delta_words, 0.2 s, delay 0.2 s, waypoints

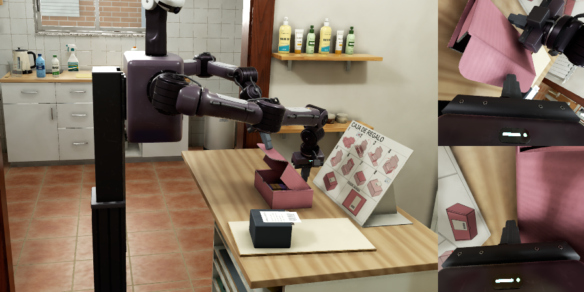R 350 641 1754, -1 94 35, -98 7 -21, 0. L 203 508 1725, 34 84 -43, 58 -55 -61, 0. Base. Camera 1583, 1 29 96, 100 -4 0

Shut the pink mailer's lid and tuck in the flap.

R right 0 tipaway 1 tipright 3 L left 14 down 23 near 10 tipaway 0 B500501500
